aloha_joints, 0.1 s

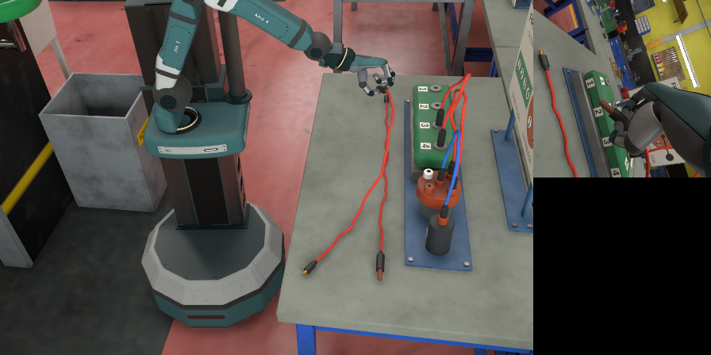R joints -87 14 112 -7 -30, 98 612 150, 33 43 -84, -35 88 31, 4, tips 19 32 107, 18 57 110, 7 44 63. Torso joints 472. Base. Camera 1417 420 1029, -74 -9 -67, -5 100 -8
[-1.516, 0.244, 1.957, -0.124, -0.525, 0.04, 0.019, 0.032, 0.107, 0.018, 0.057, 0.110, 0.007, 0.044, 0.063, 0.472, 0.000, 0.000, 0.000]

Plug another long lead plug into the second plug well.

[-1.522, 0.300, 1.901, -0.202, -0.671, 0.00, 0.020, 0.050, 0.094, 0.023, 0.033, 0.092, 0.007, 0.044, 0.064, 0.472, 0.000, 0.000, 0.000]
